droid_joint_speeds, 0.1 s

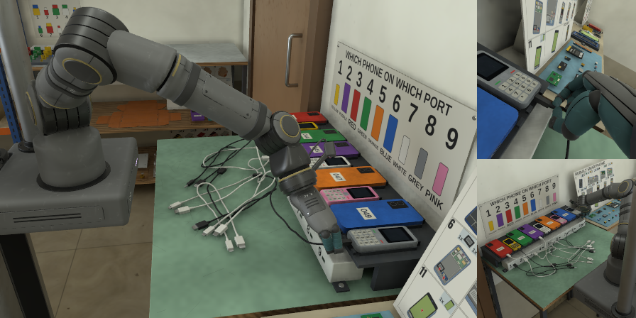R joints 64 51 52 95 82 -51 -48, 538 -296 66, 38 1 -93, 1 -100 0, 0, tips 10 34 89, 16 42 91, 5 37 54. Torso joints 564. Base. Camera 297 -776 502, 14 88 -46, 99 -15 1

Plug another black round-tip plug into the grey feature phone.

[0.00, 0.00, 0.00, 0.00, 0.00, 0.00, 0.00, 0.99, 0.000, 0.000, 0.000, 0.000, 0.000, 0.000, 0.000, 0.000, 0.000, 0.000, 0.000, 0.000, 0.00]
